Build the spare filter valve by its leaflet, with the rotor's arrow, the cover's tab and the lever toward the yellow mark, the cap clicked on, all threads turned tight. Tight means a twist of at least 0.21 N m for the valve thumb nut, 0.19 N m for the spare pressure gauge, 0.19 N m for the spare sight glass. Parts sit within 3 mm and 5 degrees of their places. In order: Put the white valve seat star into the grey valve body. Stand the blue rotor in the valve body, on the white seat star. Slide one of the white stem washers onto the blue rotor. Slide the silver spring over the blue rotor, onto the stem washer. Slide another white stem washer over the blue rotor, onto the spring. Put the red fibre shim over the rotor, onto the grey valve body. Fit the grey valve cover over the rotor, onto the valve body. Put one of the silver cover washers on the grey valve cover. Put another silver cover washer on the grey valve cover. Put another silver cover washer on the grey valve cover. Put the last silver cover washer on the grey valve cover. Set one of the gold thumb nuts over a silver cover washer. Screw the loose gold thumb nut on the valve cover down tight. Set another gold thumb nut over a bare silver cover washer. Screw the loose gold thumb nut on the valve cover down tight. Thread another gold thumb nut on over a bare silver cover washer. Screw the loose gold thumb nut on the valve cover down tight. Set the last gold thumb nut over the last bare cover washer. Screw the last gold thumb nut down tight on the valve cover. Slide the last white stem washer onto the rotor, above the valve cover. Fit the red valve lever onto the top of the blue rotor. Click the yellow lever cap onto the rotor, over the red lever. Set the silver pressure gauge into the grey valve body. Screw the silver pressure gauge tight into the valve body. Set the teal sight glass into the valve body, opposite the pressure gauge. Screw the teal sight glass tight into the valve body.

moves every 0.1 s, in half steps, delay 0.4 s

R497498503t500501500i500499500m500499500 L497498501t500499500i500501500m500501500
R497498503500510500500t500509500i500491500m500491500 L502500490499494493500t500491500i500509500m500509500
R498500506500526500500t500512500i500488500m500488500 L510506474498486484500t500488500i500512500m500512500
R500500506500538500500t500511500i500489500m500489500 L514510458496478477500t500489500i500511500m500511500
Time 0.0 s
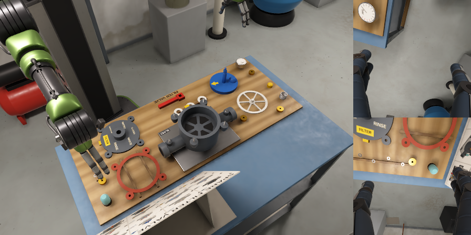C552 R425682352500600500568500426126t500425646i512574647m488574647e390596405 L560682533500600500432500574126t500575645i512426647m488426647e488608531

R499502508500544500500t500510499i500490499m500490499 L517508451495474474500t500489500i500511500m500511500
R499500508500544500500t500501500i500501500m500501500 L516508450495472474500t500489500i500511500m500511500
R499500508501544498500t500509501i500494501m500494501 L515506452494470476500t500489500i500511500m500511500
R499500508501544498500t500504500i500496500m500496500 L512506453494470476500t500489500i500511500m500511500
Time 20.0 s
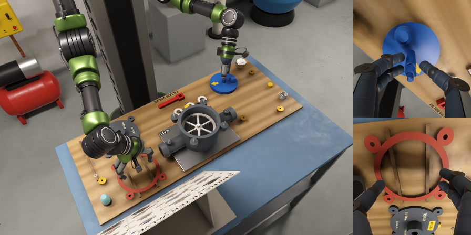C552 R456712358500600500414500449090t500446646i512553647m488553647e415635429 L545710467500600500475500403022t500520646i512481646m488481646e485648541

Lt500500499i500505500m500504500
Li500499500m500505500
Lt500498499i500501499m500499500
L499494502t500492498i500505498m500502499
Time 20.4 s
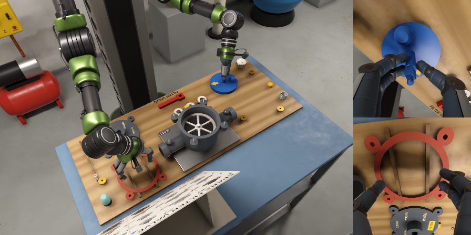C552 R456712358500600500414500449090t500446646i512553647m488553647e415635429 L545710467500600500475500403012t500514646i512486647m488485646e485648541

L498464499500508500500t500488496i500509497m500505497
L497428497500518500500m500507497
L494398487498528499500t500490496i500511496m500509497
L488386476500534500500t500489495i500512495m500509496
L481390460500540500500t500488495i500513495m500510496
L473400444500542500500
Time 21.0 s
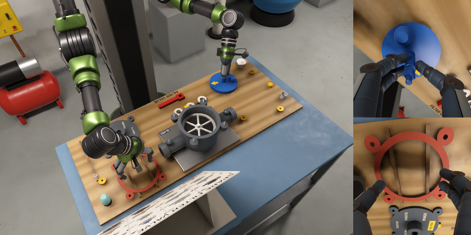C552 R456712358500600500414500449090t500446646i512553647m488553647e415635429 L545709467500600500474500404008t500512645i512486647m488487647e485648541

L465418430500542500500
L462432418500542500500
L455450407502542501500
L451462401501544503500
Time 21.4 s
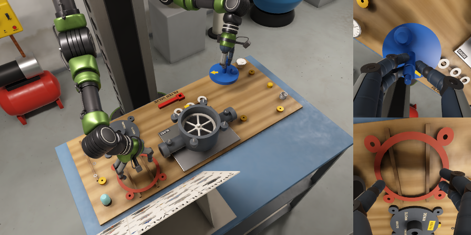C552 R456712358500600500414500449090t500446646i512553647m488553647e415635429 L543690463500600500455500411007t500512645i512487647m488488646e489648538

L447474395499542502500
L446480392499542502500
L447484390497540501500
L447486390497540501500
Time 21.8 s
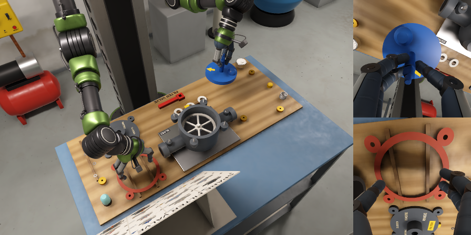C552 R456712358500600500414500449090t500446646i512553647m488553647e415635429 L537677448501600500433501426007t500512645i512487647m488489646e499649527

L447488390497540501500
L447492390500542500500
L448498393500542500500
L451508401497542501500
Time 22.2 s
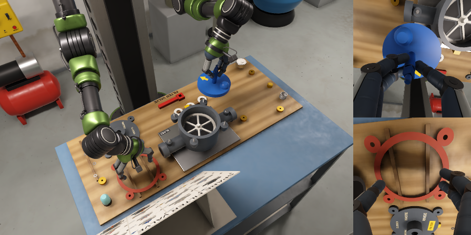C552 R456712358500600500414500449090t500446646i512553647m488553647e415635429 L527673428500600500416501446007t500512645i512487647m488489646e505646511

L460522422497538501500
L471534443497532501500
L486526471
L493512491
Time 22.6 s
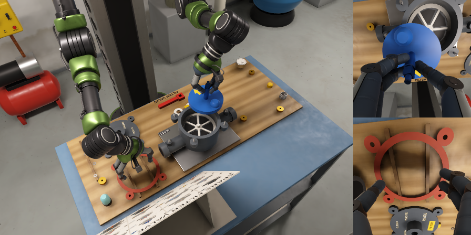C552 R456712358500600500414500449090t500446646i512553647m488553647e415635429 L518673408500600501405501470007t500512645i512487647m488489646e508639493

L499500502498502499500
hold
hold
hold
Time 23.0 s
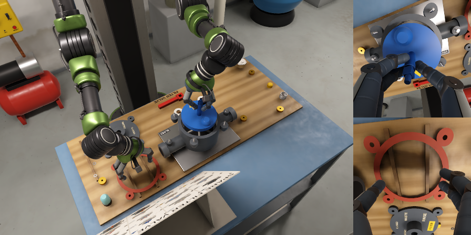C552 R456712358500600500414500449090t500446646i512553647m488553647e415635429 L512678396500600500401500490007t500512645i512487647m488489646e508633481

hold
hold
L503496503
hold
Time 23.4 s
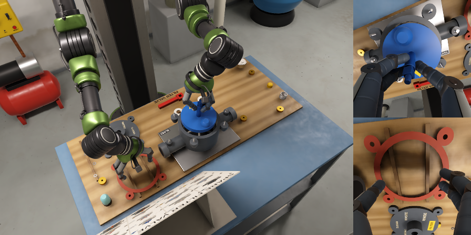C552 R456712358500600500414500449090t500446646i512553647m488553647e415635429 L512678395500600500400500491007t500512645i512487647m488489646e508633481

hold
hold
L497522501497502497500
L495544502495502491500
L496556505
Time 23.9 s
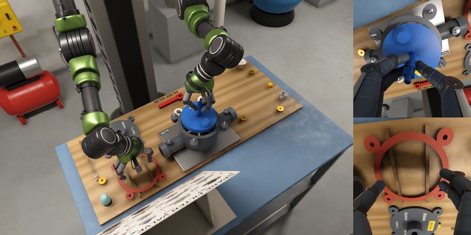C552 R456712358500600500414500449090t500446646i512553647m488553647e415635429 L512678395500600500400500491007t500512645i512487647m488489646e508633481

L499550504
L500542504
L500530504498500499500
L500516504
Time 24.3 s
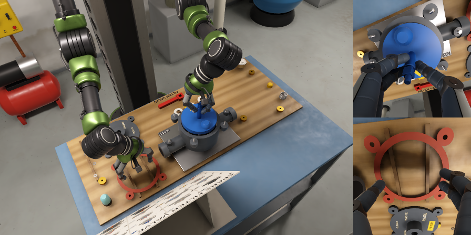C552 R456712358500600500414500449090t500446646i512553647m488553647e415635429 L512682395502600499400502491007t500512645i512487647m488489646e507633482

hold
hold
hold
Lt500494498i500507498m500505498
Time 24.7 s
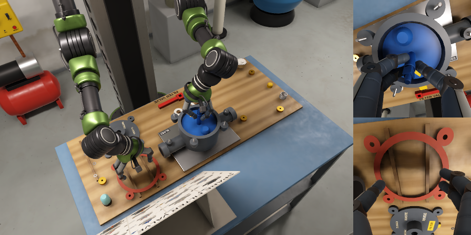C552 R456712358500600500414500449090t500446646i512553647m488553647e415635429 L512690395504600498400504492007t500512645i512487647m488489646e507634483

Lt500501500i500501500m500501500
L501496503t500502500i500499500m500498500
L501492503t500503500i500497500m500497500
L501468503t500503500i500496500m500496500
L499440502t500508500i500492499m500492500
L499426502
L499432504
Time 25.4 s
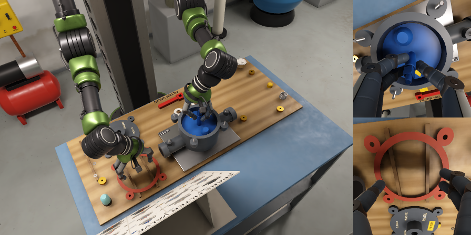C552 R456712358500600500414500449090t500446646i512553647m488553647e415635429 L512691396504600497400504492009t500513645i512486647m488488646e507634483

L500456504i500498500m500497500
hold
L501494503
hold
